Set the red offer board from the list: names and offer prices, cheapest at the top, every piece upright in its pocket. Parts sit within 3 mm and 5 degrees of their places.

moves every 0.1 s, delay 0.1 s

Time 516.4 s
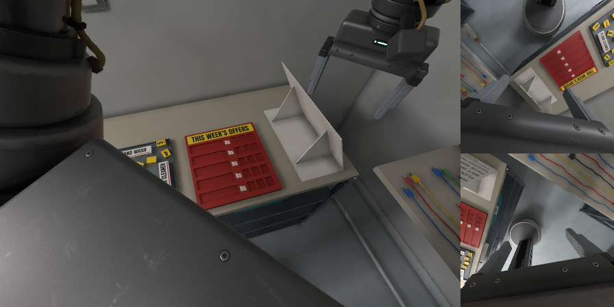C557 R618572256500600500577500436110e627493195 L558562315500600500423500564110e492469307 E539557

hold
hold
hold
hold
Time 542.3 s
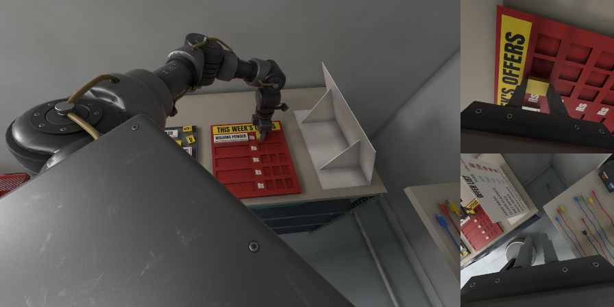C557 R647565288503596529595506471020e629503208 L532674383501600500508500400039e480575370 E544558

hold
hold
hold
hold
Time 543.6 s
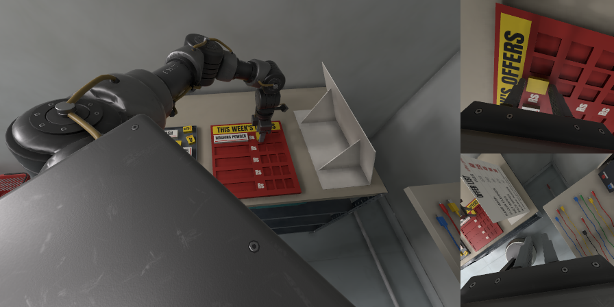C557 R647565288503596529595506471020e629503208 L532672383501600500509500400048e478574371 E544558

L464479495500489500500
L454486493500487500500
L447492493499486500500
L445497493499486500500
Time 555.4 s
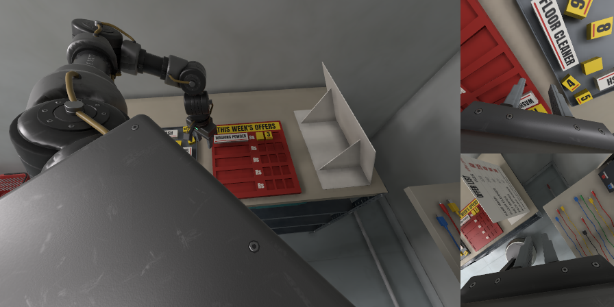C557 R647565288503596529596506471020e629503208 L467664365500600500418500557048e414565367 E544558

L444501485499482500500
L445502485499482500500
L448504486500483500500
L453506487500484500500
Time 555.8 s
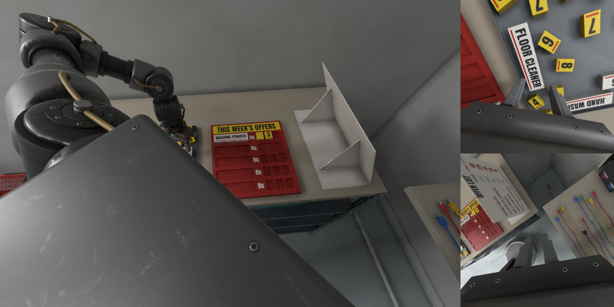C557 R647565288503596529596506471020e629503208 L446665360500600500406500535048e397558357 E544558

L462510490500487500500
L474513494500490500500
L484514496500493500500
L494511498500496500500
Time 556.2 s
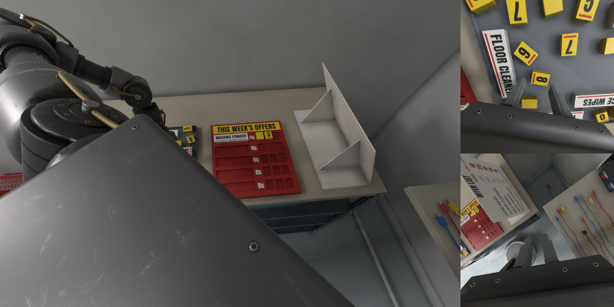C557 R647565288503596529596506471020e629503208 L434669357500600500402500520048e391555353 E544558

L498507500
L500504500
hold
hold
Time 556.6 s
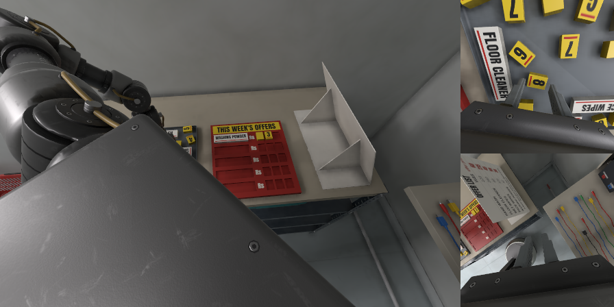C557 R647565288503596529595506471020e629503208 L433671357500600500402500519048e391555353 E544558

hold
L500504500
L500509500
L500512500
L501512500
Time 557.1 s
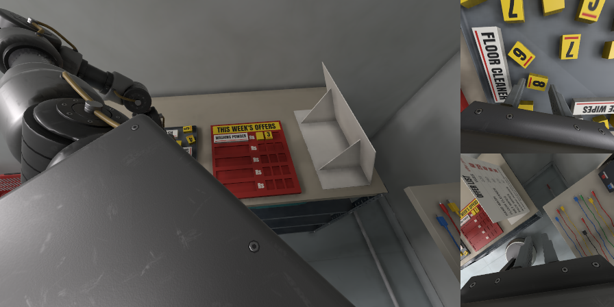C557 R647565288503596529596506471020e629503208 L433674357500600500402500519048e393557354 E544558

L500509499
L500505499
L500501500
hold
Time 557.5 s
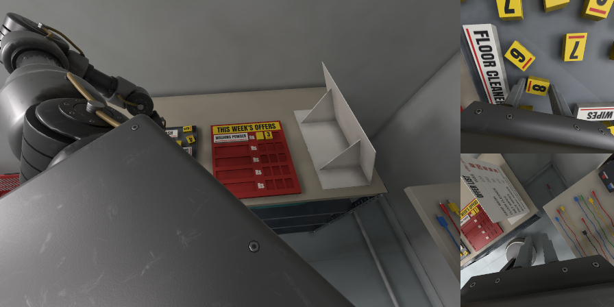C557 R647565288503596529596506471020e629503208 L433677356500600500402500519048e394559354 E544558

L500500500500500500484
L500500500
hold
hold
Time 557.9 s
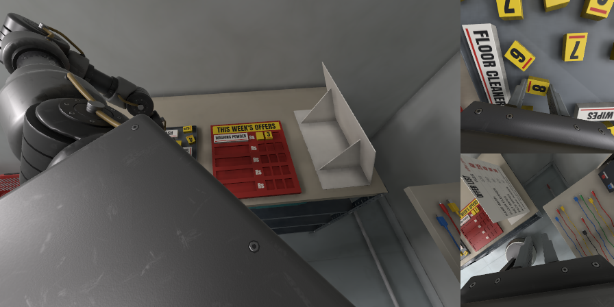C557 R647565288503596529596506471020e629503208 L433677357500600500402500519039e394559354 E544558

hold
L500499500500500500492
hold
L500500500
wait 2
L500490500
L502479500500501500500
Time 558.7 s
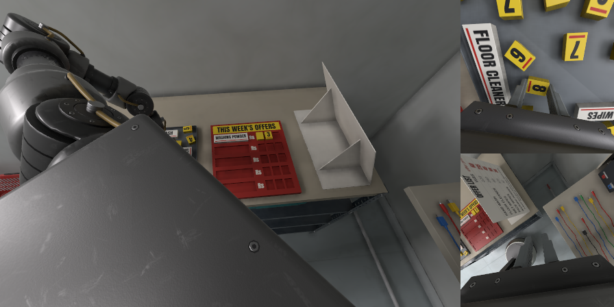C557 R647565288503596529596506471020e629503208 L433676357500600500402500519039e393558354 E544558

L512472503500505500500
L525473506500510500500
L540479510500515500500
L550487513500517500500
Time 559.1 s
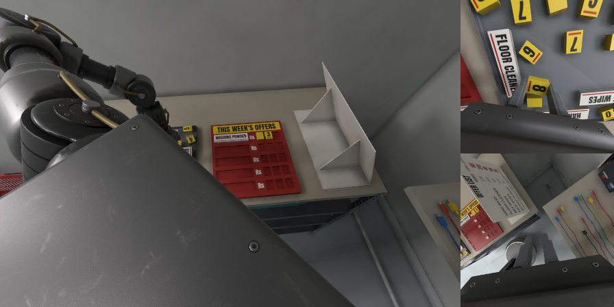C557 R647565288503596529596506471020e629503208 L442665359500600500405500531039e395557356 E544558

L556494514500517501500
L557497514500517501500e546519528
L556499514500517500500e549516526
L556499514500517500500
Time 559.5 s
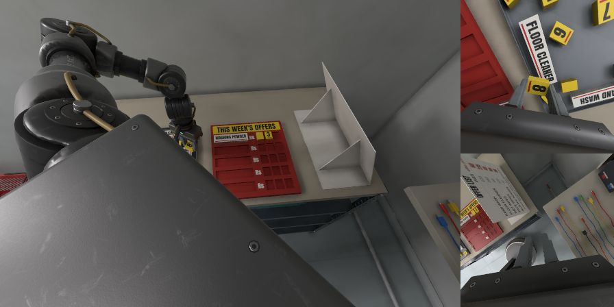C557 R647565288503596529596506471020e629503208 L464664364500600500415500553039e412564365 E544558

L556500513500517500500
L556500514500517500500
L557500514500517500500
L556500514501517500500
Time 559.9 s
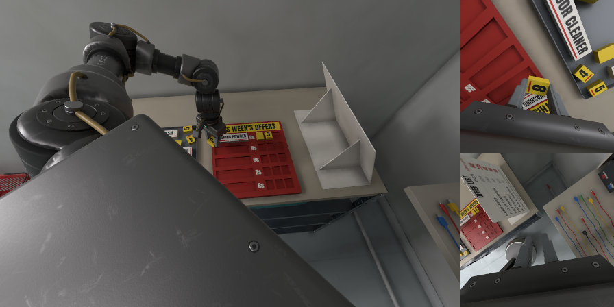C557 R647565288503596529595506471020e629503208 L487664370500600499430500571039e432569372 E544558

L556500513501517500500
L557499513501517500500e556502506
L556499514500517500500e555500503
L556499514500517500500e556499500
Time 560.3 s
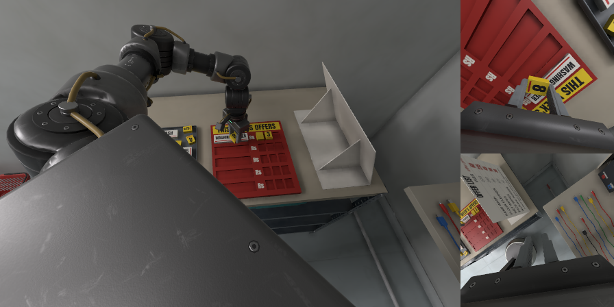C557 R647565288503596529596506471020e629503208 L510664375500600500449500586039e455571375 E544558

L555500514500517500500e557498497
L556500514501517499500
L556500514501517499500
L555502513501517500500
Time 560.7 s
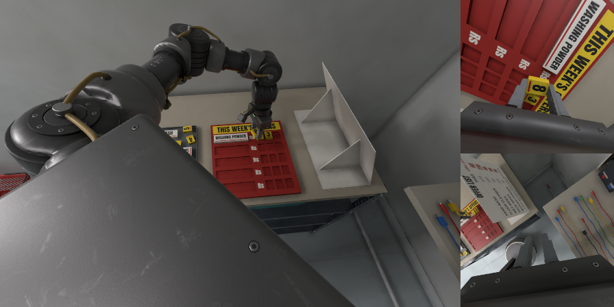C557 R647565288503596529595506471020e629503208 L532664380500600499470501596039e477571372 E544558

L551505512501515500500
L543509510501513500500
L529513508501510500500
L517516505501507500500
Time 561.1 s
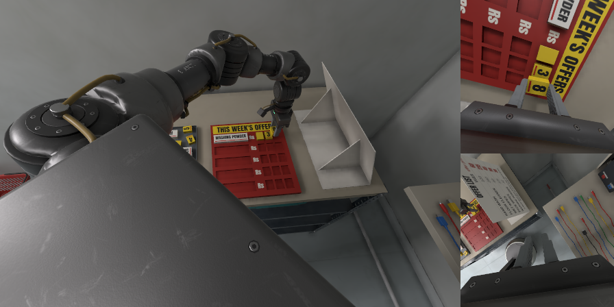C557 R647565288503596529595506471020e628503208 L549667384499600500489500599039e499572363 E544558

L506515502
L501512500500501499500
L499506501
hold
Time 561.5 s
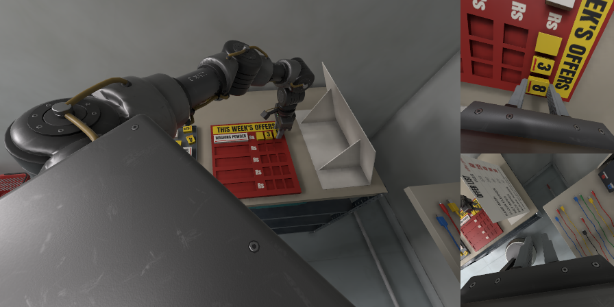C557 R647565288503596529596506471020e629503208 L551672385500600500492500600039e503575360 E544558

hold
hold
L500502500
L499504500
L499506500
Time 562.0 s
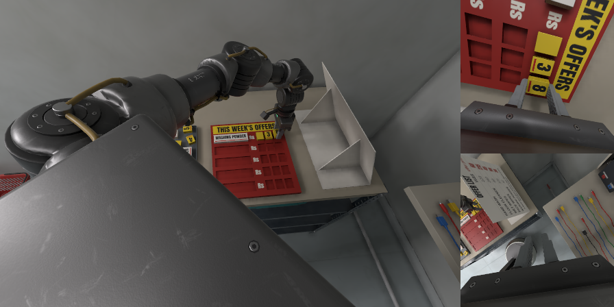C557 R647565288503596529596506471020e629503208 L551673385500600500492500600039e503576360 E544558

L499506500
L500506500
L500505500
hold
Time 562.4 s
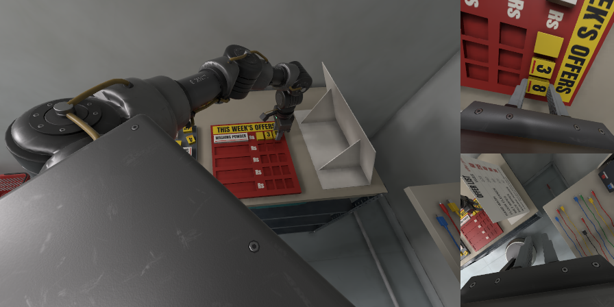C557 R647565288503596529595506471020e629503208 L551675385500600500492500600039e504577359 E544558

hold
L500501500500500500510
L500501500500500500509
hold
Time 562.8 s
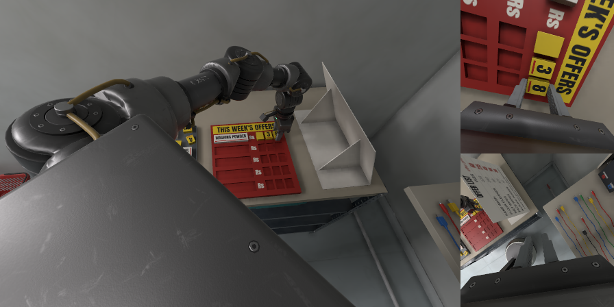C557 R647565288503596529596506471020e629503208 L551675385500600500492500600048e504577358 E544558

hold
L500498500
L499489500
L496480499
L485476495
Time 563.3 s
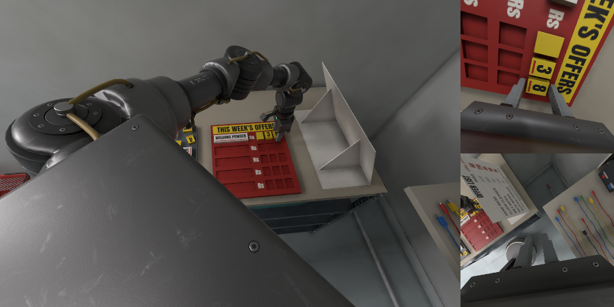C557 R647565288503596529595506471020e628503208 L550673385500600500492500600048e501575361 E544558

L471477489
L458482485e446486527
L450489482
L444495479
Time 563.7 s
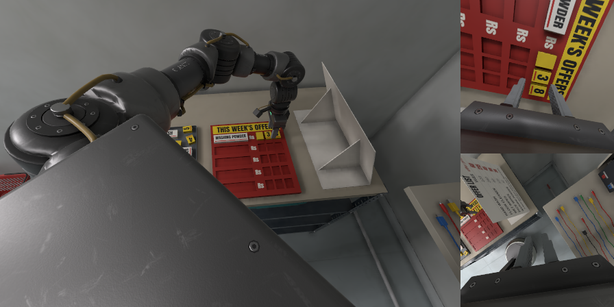C557 R647565288503596529596506471020e629503208 L538664381500600501492499600048e481570371 E544558

L445498479499499500500
L444500479
L445500479
L444500479
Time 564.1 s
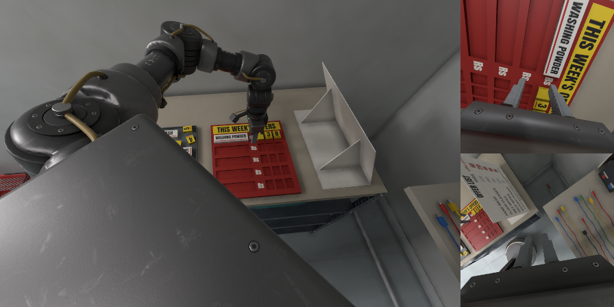C557 R647565288503596529596506471020e629503208 L517663373500600501491499600048e459570375 E544558

L444501479
L445501479e451495496
L445500479499499501500
L445500480
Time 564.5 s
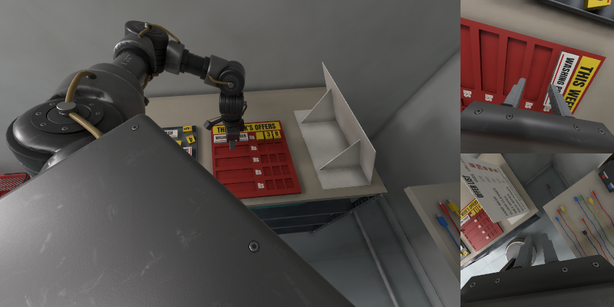C557 R647565288503596529596506471020e629504208 L492664364500600500490500600048e439569374 E544558

L444500479
L446500480500500500500
L446500480
L445500480500499500500
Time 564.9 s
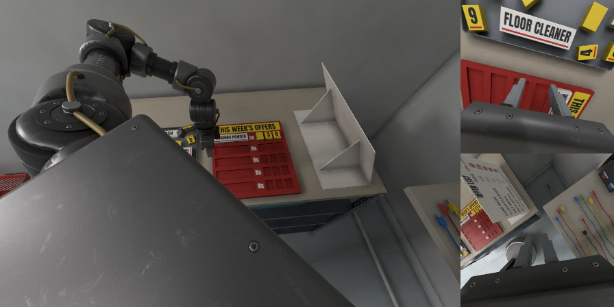C557 R647565288503596529596506471020e629504208 L473664357500600500490500599048e418566368 E544558

L445500479
L446500479
L445500479
L445500480
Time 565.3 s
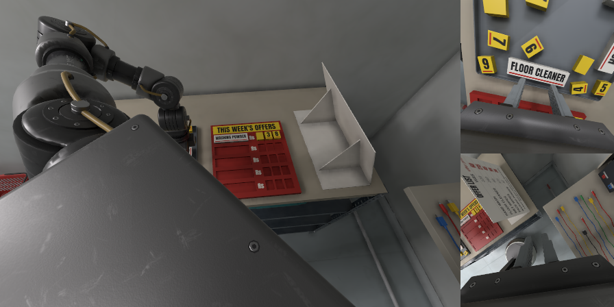C557 R647565288503596529596506471020e629504208 L451664349500600500489500599048e398559358 E544558

L445500480
L446499480
L445499479500499500500e466471465
L445499479e470472464
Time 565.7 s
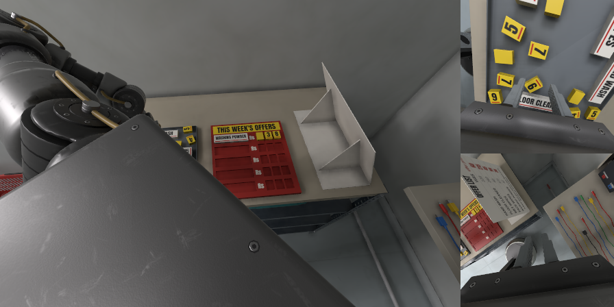C557 R647565288503596529596506471020e629504208 L426664340499600500489500599048e384548345 E544558

L447500480e475474466
L446500480
L445500480
L445501480500499500500
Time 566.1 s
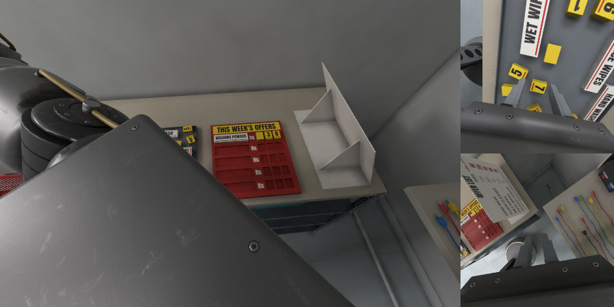C557 R647565288503596529596506471020e629504208 L407664333500600500488500599048e375538333 E544558

L446502480e489485477
L451505482e491491482
L458508484e494500488
L469512488
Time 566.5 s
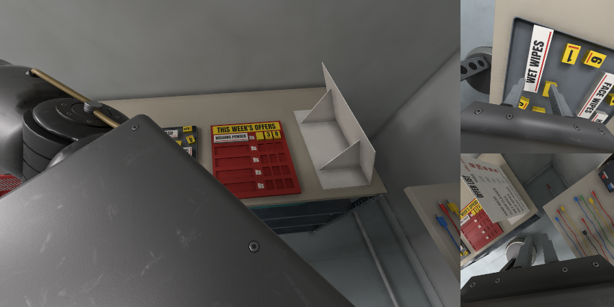C557 R647565288503596529596506471020e629504208 L385666325500600500487500599048e372534326 E544558

L479514493
L490513497e505512513
L496509499e508510517
L500505499e507506514
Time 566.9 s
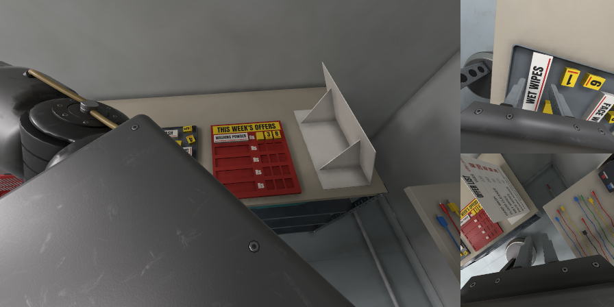C557 R647565288503596529596506471020e629503208 L379670323500600500487500599048e373538330 E544558

Le503501506
hold
hold
L499504501e508506514
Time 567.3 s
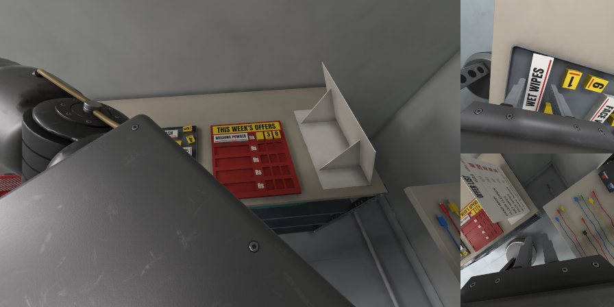C557 R647565288503596529596506471020e629503208 L379671323500600500487500599048e374539331 E544558

L500509501e516513527
L501513500e518518529
L501513499e513517520
L501510499e509514512
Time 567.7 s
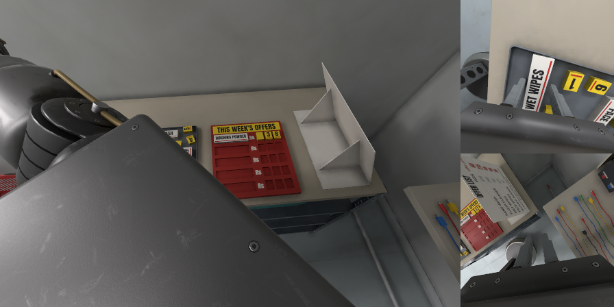C557 R647565288503596529595506471020e629504208 L379675323500600500487500599048e380545340 E544558

L500505499e505507507
hold
L500500500
hold
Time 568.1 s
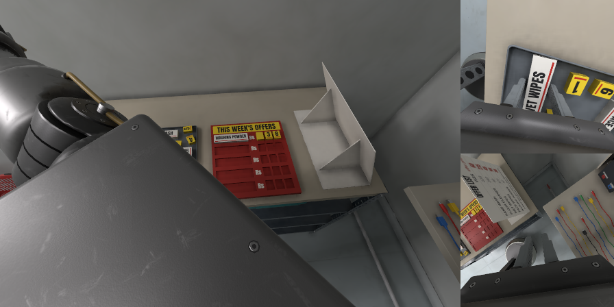C557 R647565288503596529596506471020e629504208 L379677323500600500487500599048e381547342 E544558

L500500500500500500484
L500500500
hold
hold
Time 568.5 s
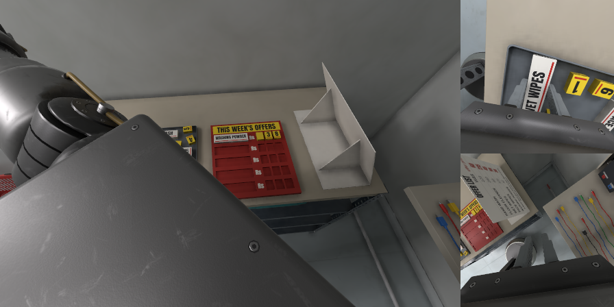C557 R647565288503596529596506471020e629504208 L379677323500600500487500599039e381547342 E544558

hold
L500500500500500500492
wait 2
L500490500
L501480500500501500500e494477490
L505475501500507500500e497473493
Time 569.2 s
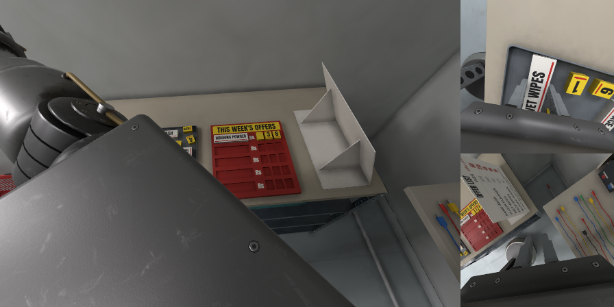C557 R647565288503596529596506471020e629504208 L379675323500600500487500599039e380543340 E544558

L511478503500513500500e499476495
L518482507500518500500e500481496
L524488509500519500500
L528491510499521500500
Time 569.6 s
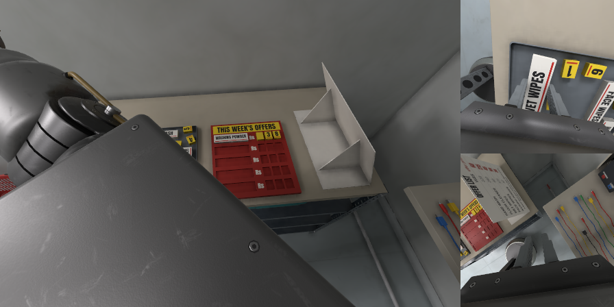C557 R647565288503596529595506471020e629504208 L385666325499600500509500600039e379535339 E544558

L529494510500521500500
L529495511500521499500
L530497511500521499500
L530498511500521500500
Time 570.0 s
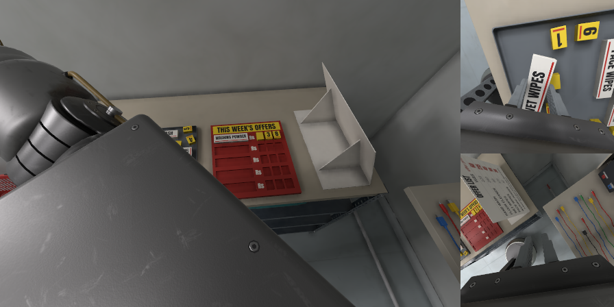C557 R647565288503596529595506471020e629504208 L396664329500600500534500594039e380534339 E544558

L531499510500521500500
L531499510500520500500
L530500510500520500500
L530500511500521500500
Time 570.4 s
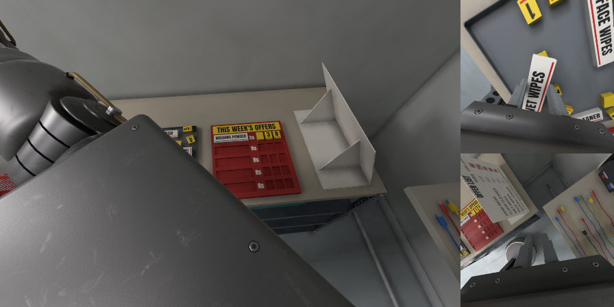C557 R647565288503596529596506471020e629504208 L408664333500600500560500580039e382537342 E544558

L529500511500521500500
L530500510500520500500
L530500510500520500500
L530500511500521500500
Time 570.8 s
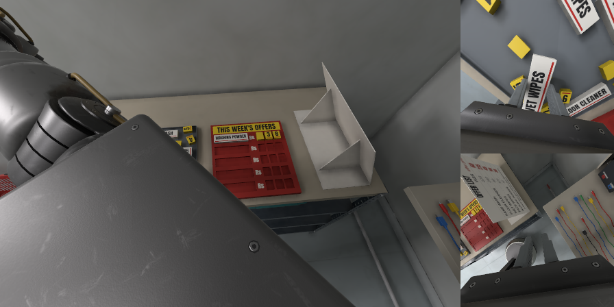C557 R647565288503596529596506471020e629504208 L420664337500600500580500560039e384543346 E544558

L530500510500521500500
L530500510500521500500
L529500511500520500500
L530499511500520500500
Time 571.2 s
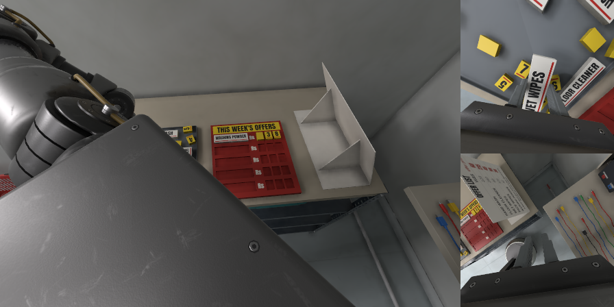C557 R647565288503596529595506471020e629504208 L432664341500600500594500534039e388551350 E544558

L530499511500521500500
L530500510500521500500
L530500511500521500500
L531500510500521500500
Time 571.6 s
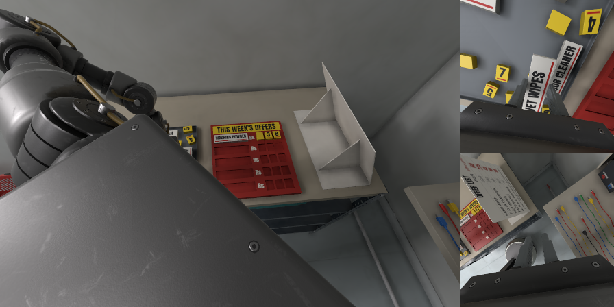C557 R647565288503596529595506471020e629504208 L444664345500600500600500506039e395559355 E544558

L530500510500521500500
L530500510500521500500
L529500510500520500500e524514514
L530500510500520500500e525511515
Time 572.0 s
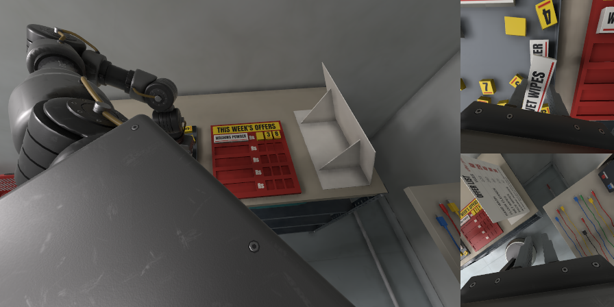C557 R647565288503596529595506471020e629504208 L456664349500600500597500476039e404567360 E544558

L530499511501521500500
L530499510500521500500
L530499511500521500500
L530500510500521500500
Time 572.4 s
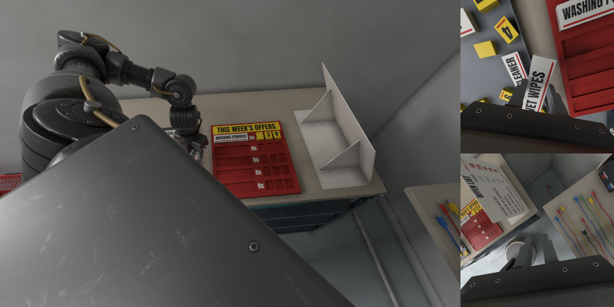C557 R647565288503596529595506471020e629504208 L467664354500600500586500450039e414571365 E544558

L530500510500521500500
L530500510500521500500e528506510
L530499511501520500500e529501511
L529500510501520500500e530497511
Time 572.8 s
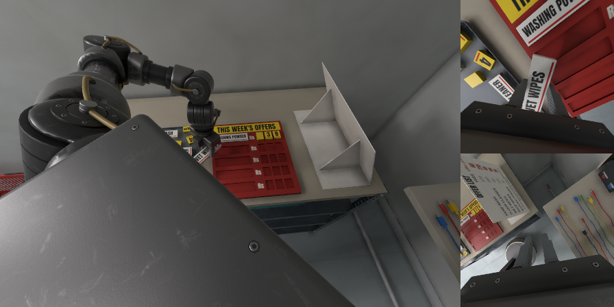C557 R647565288503596529595506471020e629504208 L480664358500600500568500427039e426574369 E544558

L530500510500521500500e530497510
L530500510500521500500e530494510
L529501510500520500500e530495508
L529502511500521500500e529498506
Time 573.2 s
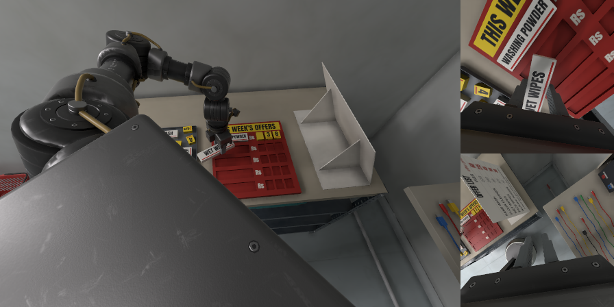C557 R647565288503596529595506471020e629503208 L491664362500600500544500410039e438572373 E544558

L529504510500521500500e528502504
L526507509500519500500
L522508508500516499500
L514511505500512499500
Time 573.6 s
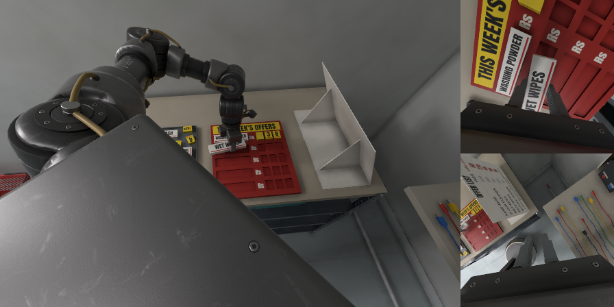C557 R647565288503596529595506471020e629503208 L503667366500600500516500401039e448573374 E544558

L507513502500508500500
L502512500501504500500
L500509500
hold
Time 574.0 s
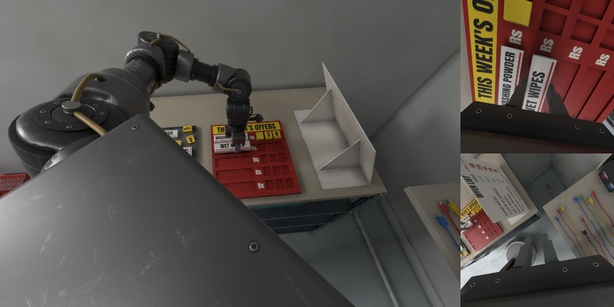C557 R647565288503596529595506471020e629503208 L505671367501600501508501400039e451576373 E544558

L500502500
hold
hold
hold
L500501500499501500500
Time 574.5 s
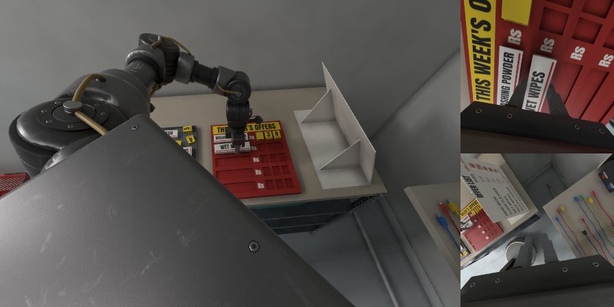C557 R647565288503596529596506471020e629503208 L505672367501600501508501400039e451576373 E544558

L499503500
L499505500
L500505499
L500505499
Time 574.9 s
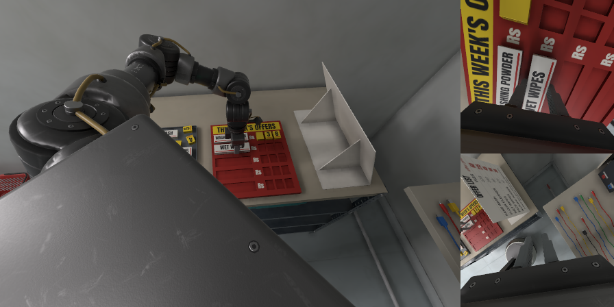C557 R647565288503596529596506471020e629503208 L505674367501600500508500400039e451577373 E544558

L500505500
L500503500
hold
hold
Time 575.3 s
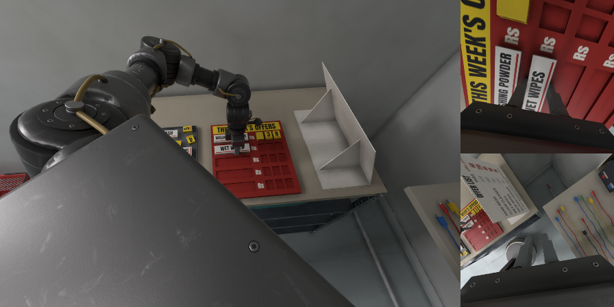C557 R647565288503596529595506471020e629503208 L505675367500600500508500400039e451578373 E544558

L500500500500500500510
L500500500500500500508
hold
hold
L500499500
